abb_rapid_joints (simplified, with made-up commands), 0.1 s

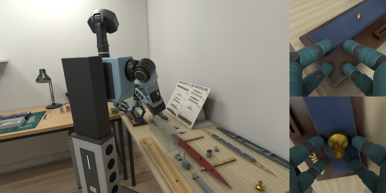R joints 27 2 -54 93 27 -113 114, 359 6 43, -9 -7 -99, 56 -83 0, 35, tips 19 -26 131, 19 26 131, -19 25 131, -19 -25 130. L joints 15 42 -24 79 102 -69 2, 470 201 45, 12 -81 -57, -99 -15 0, 13, tips 19 15 131, 19 -15 131, -19 -15 131, -19 14 131. Torso joints 730. Base. Camera -670 -658 537, 83 48 -27, 49 -87 -6
T_ROB_R: MoveAbsJ [27.0,2.5,-54.0,93.0,26.6,-112.5,114.4], v10, fine, tool0;
T_ROB_R: g_MoveTo 35.3;
T_ROB_R: Set_thumb [18.7,-25.6,131.2];
T_ROB_R: Set_index [18.6,25.8,131.1];
T_ROB_R: Set_middle [-18.6,24.9,130.7];
T_ROB_R: Set_ring [-18.6,-24.8,130.5];
T_ROB_L: MoveAbsJ [14.6,42.4,-24.3,79.4,101.7,-69.1,2.5], v10, fine, tool0;
T_ROB_L: g_MoveTo 13.3;
T_ROB_L: Set_thumb [18.6,14.7,131.3];
T_ROB_L: Set_index [18.6,-14.9,131.1];
T_ROB_L: Set_middle [-18.6,-15.1,130.9];
T_ROB_L: Set_ring [-18.6,14.3,130.8];
Set_torso [730.4];
Set_base [0.0,0.0,0.0];

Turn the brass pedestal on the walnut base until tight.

T_ROB_R: MoveAbsJ [34.7,6.8,-62.8,92.6,33.5,-109.3,82.5], v400, fine, tool0;
T_ROB_R: g_MoveTo 35.1;
T_ROB_R: Set_index [18.6,26.0,130.7];
T_ROB_R: Set_middle [-18.6,24.7,130.8];
T_ROB_R: Set_ring [-18.6,-25.8,131.5];
T_ROB_L: MoveAbsJ [14.9,42.0,-24.5,78.4,101.4,-69.1,2.0], v40, fine, tool0;
T_ROB_L: g_MoveTo 13.5;
T_ROB_L: Set_thumb [18.6,14.7,131.7];
T_ROB_L: Set_index [18.6,-14.6,131.3];
T_ROB_L: Set_middle [-18.6,-27.4,133.4];
T_ROB_L: Set_ring [-18.6,17.5,132.0];
